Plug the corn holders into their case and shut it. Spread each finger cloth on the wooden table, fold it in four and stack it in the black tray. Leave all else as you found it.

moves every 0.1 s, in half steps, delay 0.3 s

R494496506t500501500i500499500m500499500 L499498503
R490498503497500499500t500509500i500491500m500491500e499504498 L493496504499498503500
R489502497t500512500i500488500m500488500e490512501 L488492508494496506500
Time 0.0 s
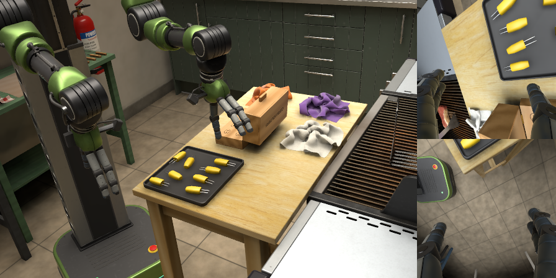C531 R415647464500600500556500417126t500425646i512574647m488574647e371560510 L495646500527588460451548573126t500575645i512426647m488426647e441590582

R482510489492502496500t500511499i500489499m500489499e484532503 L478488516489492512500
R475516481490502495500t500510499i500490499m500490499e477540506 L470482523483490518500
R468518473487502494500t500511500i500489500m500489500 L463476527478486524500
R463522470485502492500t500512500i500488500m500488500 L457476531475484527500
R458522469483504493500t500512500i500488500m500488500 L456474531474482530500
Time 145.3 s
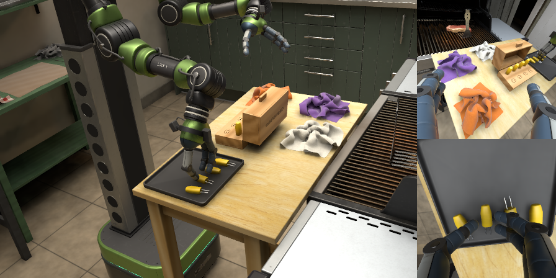C531 R473666486500600500559500581024t500479645i512520647m488520647e421596559 L531631604526550417407488464126t500575645i512426647m488426647e450610683

R496520499
R496516499500498500500
R496512501
R498506501
R499504503
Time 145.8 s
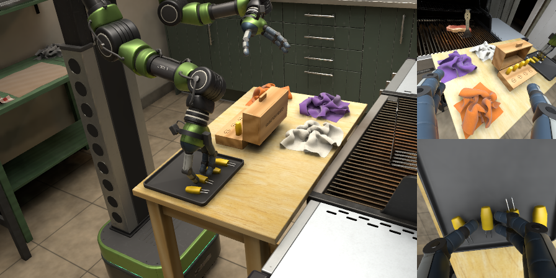C531 R473668486500600500559500581024t500479645i512520647m488520647e421595558 L531631604526550417407488464126t500575645i512426647m488426647e450610683

R499502503
hold
Rm500501500
hold
hold
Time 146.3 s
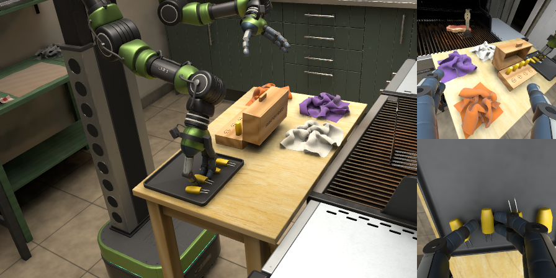C531 R473670486500600500558500582024t500479645i512520647m488520647e421595558 L531631604526550417407488464126t500575645i512426647m488426647e450610683

Rt500504500i500495500m500495500
hold
Rt500504500i500495500
Rt500504500i500495500m500495500
Rt500501500i500499500m500499500
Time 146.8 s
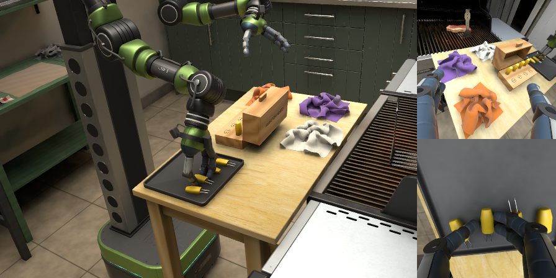C531 R473670486500600500558500582021t500480645i512518647m488518647e421595558 L531631604526550417407488464126t500575645i512426647m488426647e451610683

Rt500505498i500496498m500496498
Rt500509496i500493497m500493497
Rt500511496i500492497m500492497
R498500501
hold
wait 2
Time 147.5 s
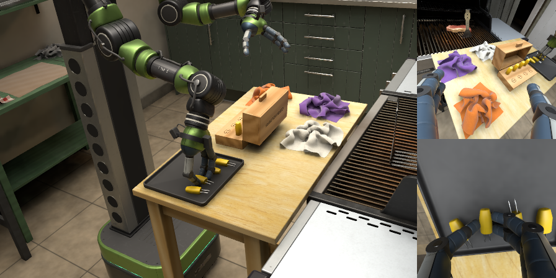C531 R473670486500600500558500582015t500483645i512515646m488515646e421595558 L531631604526550417407488464126t500575645i512426647m488426647e451610683

R498484501
R496470501501502497500
R495460504504506494500
R493458504511512488500
R490460508519518481500
R489464510522520478500
R492476509518516484500
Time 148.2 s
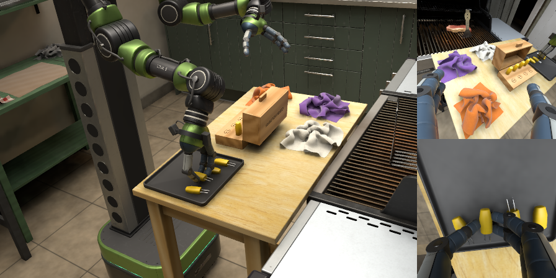C531 R473667486501600501559499581015t500483645i512515646m488515646e420596558 L531631604526550417407488464126t500575645i512426647m488426647e451610683

hold
R499494503505504496500
hold
hold
hold
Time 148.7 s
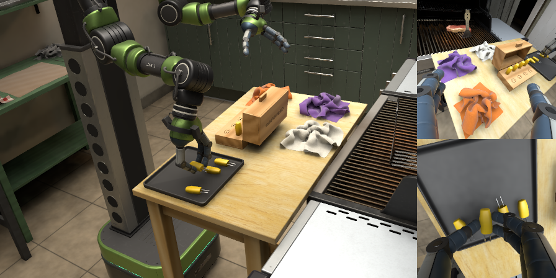C531 R472661488513598512566483573015t500483645i512515646m488515646e417597557 L531631604526550417407488464126t500575645i512426647m488426647e451610683

R495490510510510491500
R492480515518518484500
R490476522526526477500
R492474526529528474500
R493474530529530474500
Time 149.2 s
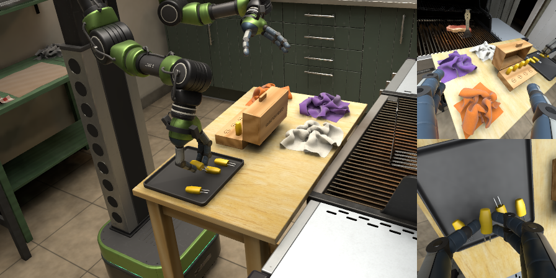C531 R472660489518597516569476568015t500483645i512515646m488515646e416597557 L531631604526550417407488464126t500575645i512426647m488426647e450610683

R494474533529530474500
R495476535530530475500
R495478537530528475500
R498480539530528475500
R499484540530530475500
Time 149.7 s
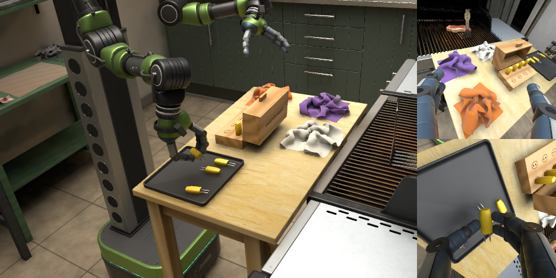C531 R471655494538588527574453548015t500483645i512515646m488515646e411598557 L531631604526550417407488464126t500575645i512426647m488426647e450610683

R499484542532530475500
R500486544532530475500
R502484546530530477500
R503486547530532477500
R503488547530532477500
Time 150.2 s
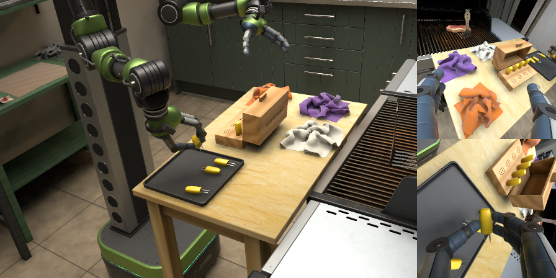C531 R471651503559573534571433519015t500483645i512515646m488515646e405601559 L531631604526550417407488464126t500575645i512426647m488426647e451610683

R503490547530532477500
R505492547532530477500
R507492546532530477500
R507494546531532479500
R507496546531532479500
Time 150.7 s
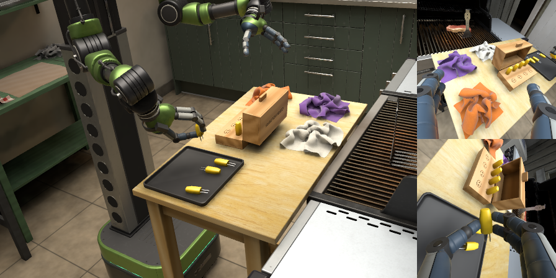C531 R473649512577555532560421488015t500483645i512515646m488515646e399605566 L531631604526550417407488464126t500575645i512426647m488426647e451610683

R509496547531532479500
R509498547533532479500
R511498545531532479500
R510498543531532479500
R512500542532530481500
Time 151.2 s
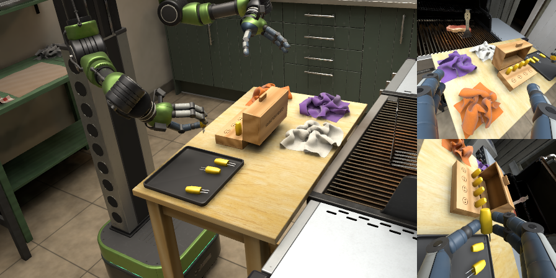C531 R475647521591535523542420458015t500483645i512515646m488515646e392608576 L531631604526550417407488464126t500575645i512426647m488426647e451610683

R513502540534530481500
R512502538534532481500
R512504536534532481500
R513504534532532481500
R515506533532532481500
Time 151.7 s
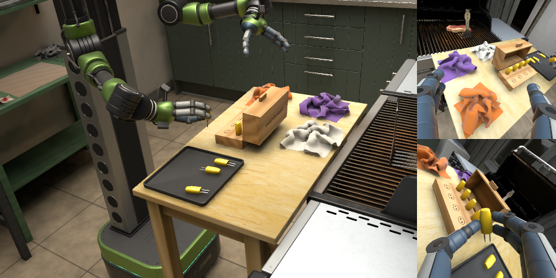C531 R478647529598519508519428433015t500483645i512515646m488515646e387610587 L531631604526550417407488464126t500575645i512426647m488426647e451610683

R516508530534532482500
R516510529534532482500
R516510524534530482500
R517510520534530482500
R518510515534530482500
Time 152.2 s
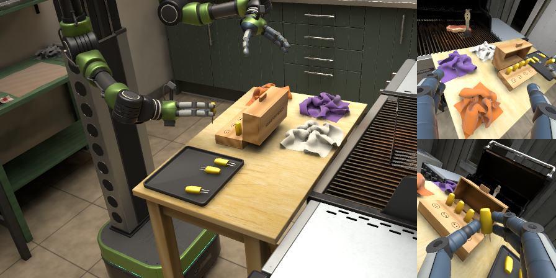C531 R482648536599505485490448415015t500483645i512515646m488515646e380610598 L531631604526550417407488464126t500575645i512426647m488426647e451610683

R517512513534532482500
R518512509534532482500
R519514506532530483500
R518516503532530483500
R518516498530528484500
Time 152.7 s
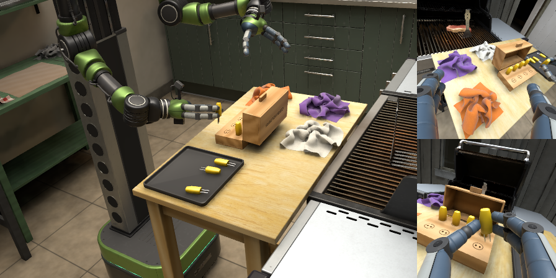C531 R486650538594500466468470410015t500483645i512515646m488515646e377609601 L531631604526550417407488464126t500575645i512426647m488426647e451610683

R514516498525522487500
R511514496520516491500
R505516496513510494500
R502516499
R498512501
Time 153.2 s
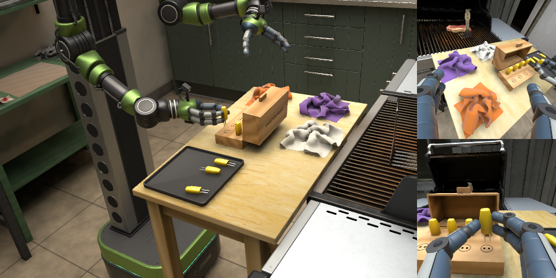C531 R490654538586499448448494415015t500483645i512515646m488515646e375609599 L531631604526550417407488464126t500575645i512426647m488426647e451610683

hold
hold
hold
R498502501
R500504500
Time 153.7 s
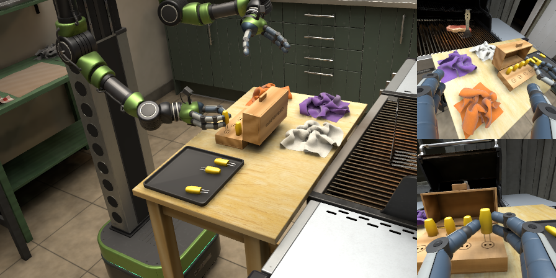C531 R491656537584500445445498416015t500483645i512515646m488515646e377609598 L531631604526550417407488464126t500575645i512426647m488426647e451610683

R500506500
hold
R498504501
hold
hold
hold
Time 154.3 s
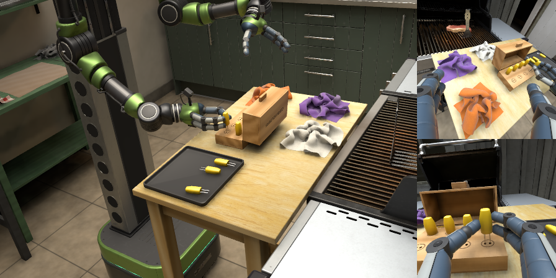C531 R491657537584500445445498416015t500483645i512515646m488515646e377610597 L531631604526550417407488464126t500575645i512426647m488426647e451610683

hold
R499500503
hold
R499502503
R498502501
R498502501
R498502501
R498504501
R498506501
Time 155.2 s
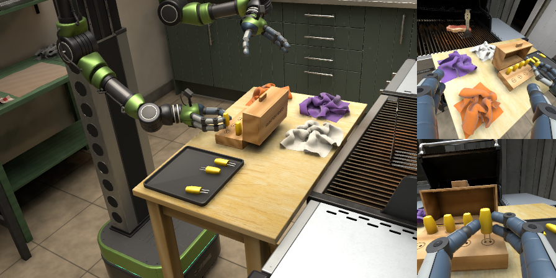C531 R491658538584500445445498416015t500483645i512515646m488515646e378610597 L531631604526550417407488464126t500575645i512426647m488426647e451610683

R498508501
R498510501
R498510501
hold
hold
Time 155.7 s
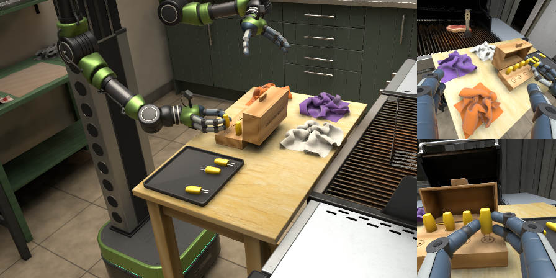C531 R491659538584500445445498416015t500483645i512515646m488515646e378610597 L531631604526550417407488464126t500575645i512426647m488426647e451610683

hold
R498500501
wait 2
Rt500504499i500496499m500496499
Rt500499500i500499500m500499500
Rt500499500i500501500m500501500
Rt500498500i500503500m500503500
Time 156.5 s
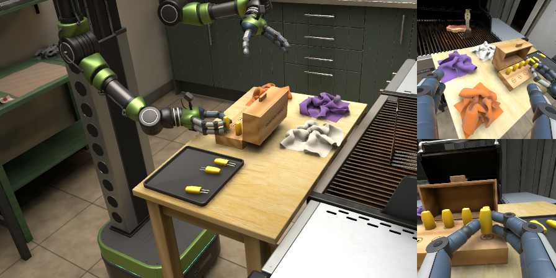C531 R491661537584500445445498416015t500483645i512515646m488515646e379610596 L531631604526550417407488464126t500575645i512426647m488426647e451610683

hold
Rt500499500
Ri500502500m500502500
Rt500499500m500502500
hold
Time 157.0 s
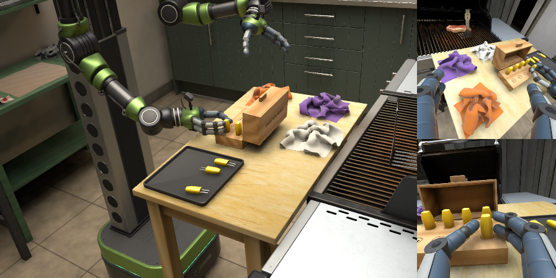C531 R491661537584500445445498416021t500480645i512518647m488518647e379610596 L531631604526550417407488464126t500575645i512426647m488426647e451610683

Rt500499500
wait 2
R490498508
R480496515
R471492520
R467486521
R461480521501498504500
R456474519505496509500
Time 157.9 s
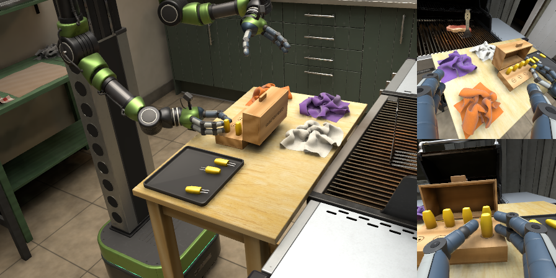C531 R490661538584500445445498416024t500479645i512520647m488520647e378610597 L531631604526550417407488464126t500575645i512426647m488426647e451610683

R456470508512492517500
R461470496519488525500
R466472480521486533500
R470476466523486539500
R476480453524488541500
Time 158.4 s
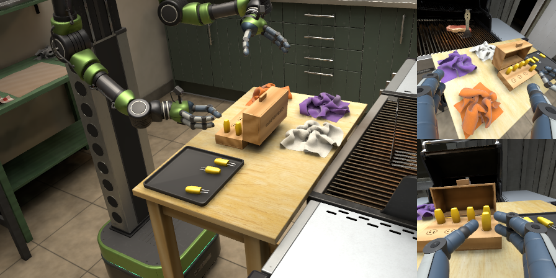C531 R481656542585507448448498414024t500479645i512520647m488520647e369608606 L531631604526550417407488464126t500575645i512426647m488426647e451610683

R480482446524490541500
R484486438522490541500
R487490435523490543500
R490492432523492543500
R494494430521492544500
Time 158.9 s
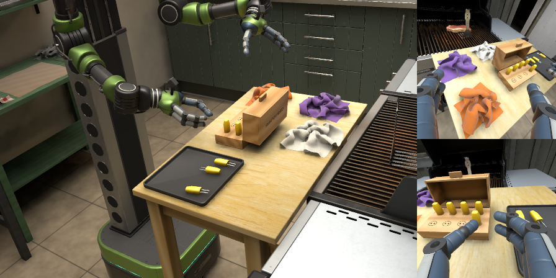C531 R476652534584538460457500410024t500479645i512520647m488520647e374608607 L531631604526550417407488464126t500575645i512426647m488426647e451610683

R498498429521494544500
R502502428521494544500
R504504429519496544500
R507508432519496544500
R510512436517496545500
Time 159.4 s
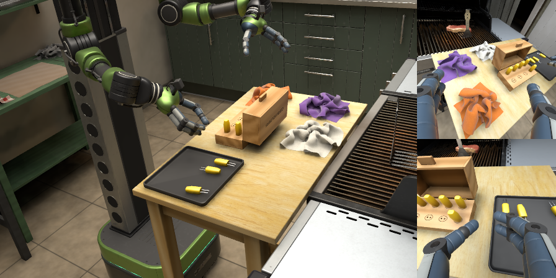C531 R475652522572564472462502407024t500479645i512520647m488520647e383610594 L531631604526550417407488464126t500575645i512426647m488426647e451610683

R511514437517498545500
R513516443517498545500
R512520448517500545500
R514524453515502546500
R516528459515502546500
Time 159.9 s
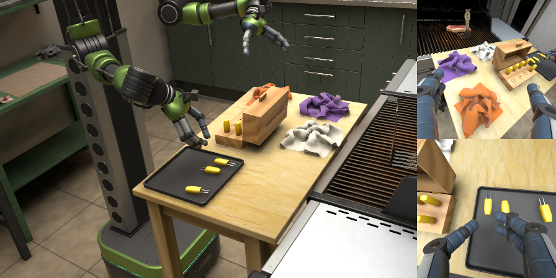C531 R476655508548586484464503407024t500479645i512520647m488520647e396607573 L531631604526550417407488464126t500575645i512426647m488426647e451610683

R516530465512502544500
R515530474511502541500
R511526484509504535500
R510520491506504525500
R506510498503502516500
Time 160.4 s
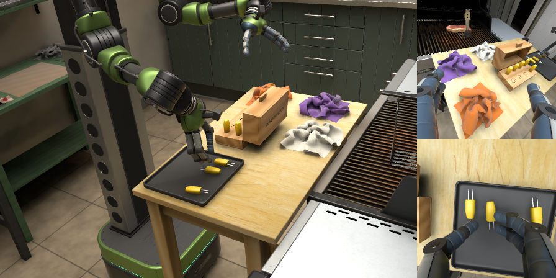C531 R479661498518598495463502407024t500479645i512520647m488520647e412597554 L531631604526550417407488464126t500575645i512426647m488426647e451610683

hold
R499500503
R498498501500500500500
hold
hold
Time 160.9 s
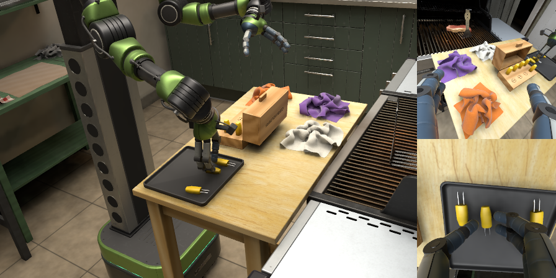C531 R480666495500600500461500408024t500479645i512520647m488520647e421588545 L531631604526550417407488464126t500575645i512426647m488426647e450610683

hold
R499506503
R497514503500502500500
R497520503
R497520503
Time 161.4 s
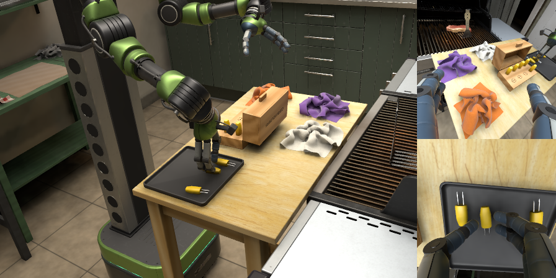C531 R480666495500600500461500408024t500479645i512520647m488520647e421588545 L531631604526550417407488464126t500575645i512426647m488426647e450610683

R499516503
R501510502
R499506503
R499504503
hold
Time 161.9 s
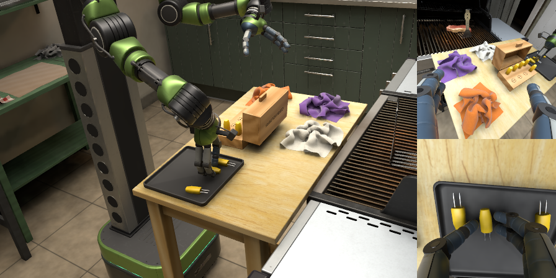C531 R480670495500600500460500408024t500479645i512520647m488520647e422587544 L531631604526550417407488464126t500575645i512426647m488426647e450610683

hold
hold
Ri500501500
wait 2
Rt500504500i500495500m500495500
hold
Rt500504500m500495500
Rt500504500i500495500m500495500
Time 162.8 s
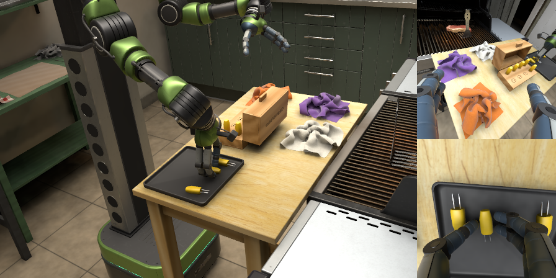C531 R480670495500600500460500408024t500479645i512520646m488520647e423586543 L531631604526550417407488464126t500575645i512426647m488426647e451610683

Rt500501500i500499500m500499500
Rt500505498i500496498m500496498
Rt500509496i500493497m500493497
Rt500510496i500492497m500492497
Rt500510496
hold
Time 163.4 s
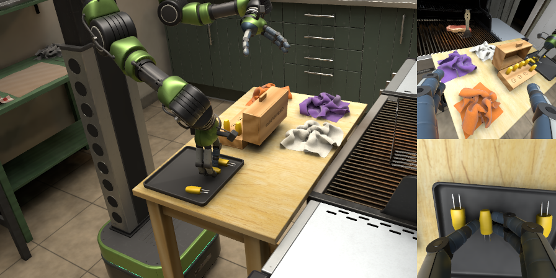C531 R480670495500600500460500408017t500482645i512516647m488516647e423586543 L531631604526550417407488464126t500575645i512426647m488426647e451610683

hold
Rt500509497
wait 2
R496484501
R497468503499500498500
R490454508497500490500
R482448516494498481500
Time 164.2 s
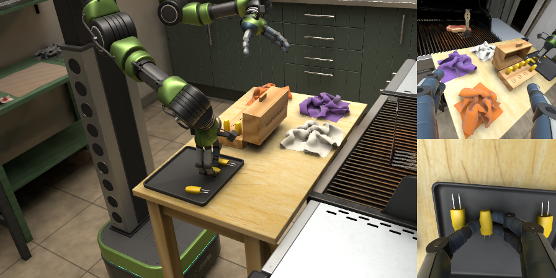C531 R480671495500600500460500408015t500483645i512515646m488515646e422586544 L531631604526550417407488464126t500575645i512426647m488426647e450610683

R471448533492496469500
R466446545489496459500
R468450557485496454500
R473452564484496452500
R479456572482498451500
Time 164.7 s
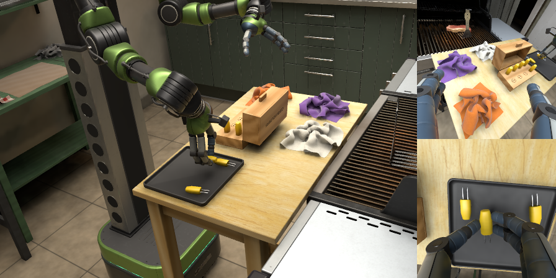C531 R477660499515599496462502408015t500483645i512515646m488515646e411598555 L531631604526550417407488464126t500575645i512426647m488426647e450610683

R486460578482498451500
R491466583482500451500
R497468587482500451500
R502472590480502452500
R507476592480504452500
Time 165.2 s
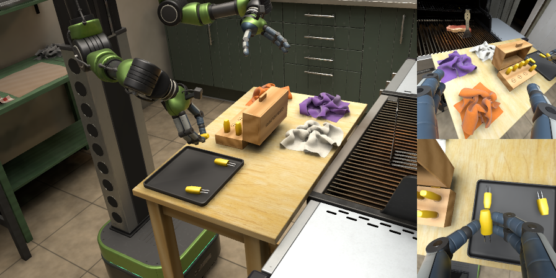C531 R474652511544589485464502407015t500483645i512515646m488515646e397607573 L531631604526550417407488464126t500575645i512426647m488426647e451610683

R511482591480506452500
R517488591481506454500
R522492587479508454500
R527498584477510455500
R531504576477512455500
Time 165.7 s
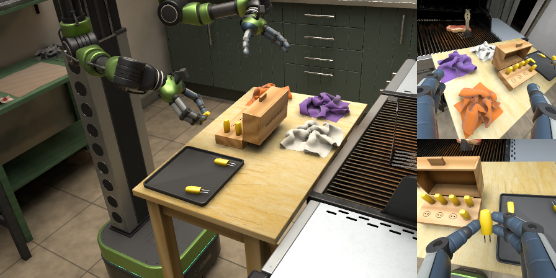C531 R477647531572564472462502408015t500483645i512515646m488515646e378609600 L531631604526550417407488464126t500575645i512426647m488426647e451610683

R537510568477512455500
R542518556475512456500
R547526541476514458500
R552534523474514460500
R552538504475514464500
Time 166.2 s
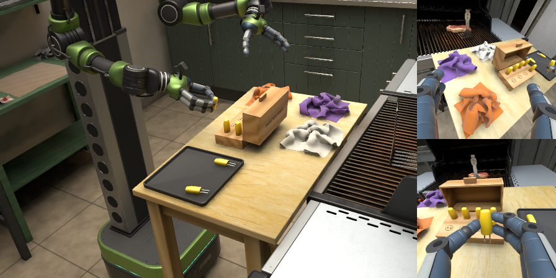C531 R484646545584535459456500410015t500483645i512515646m488515646e367607608 L531631604526550417407488464126t500575645i512426647m488426647e451610683

R545538489480512471500
R535534484485510480500
R521528487490506489500
R508522493494504494500
R501514497
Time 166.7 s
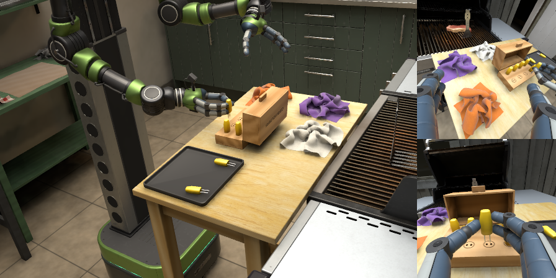C531 R495653548585505447447498415015t500483645i512515646m488515646e370609600 L531631604526550417407488464126t500575645i512426647m488426647e451610683

R498506501
hold
hold
hold
R498500501
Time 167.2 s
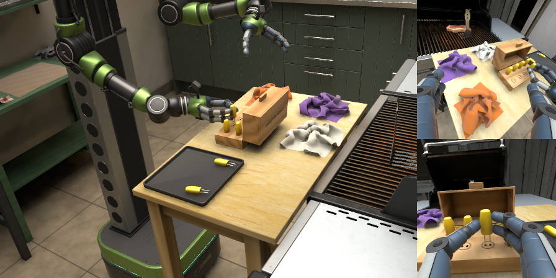C531 R497656546584500445445497416015t500483645i512515646m488515646e376609597 L531631604526550417407488464126t500575645i512426647m488426647e451610683

R498502501
R498504501
hold
R498502501
hold
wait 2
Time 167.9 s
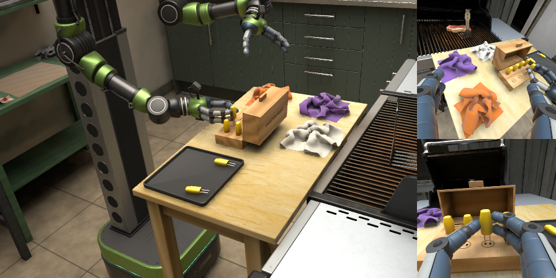C531 R497657546584500445445497416015t500483645i512515646m488515646e376609596 L531631604526550417407488464126t500575645i512426647m488426647e451610683

hold
R498500501
hold
R498502501
R498502501
R498504501
R498504501
R498504501
R498506501
R498508501
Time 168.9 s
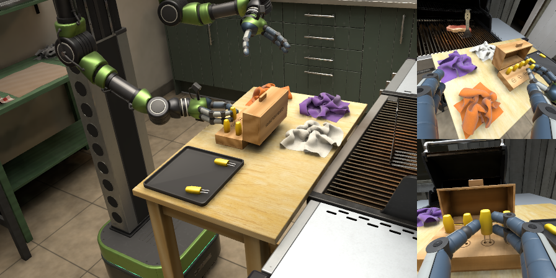C531 R497658546584500445445497416015t500483645i512515646m488515646e377610596 L531631604526550417407488464126t500575645i512426647m488426647e451610683

R498510501
R498510501
R498508501
R498506501
hold
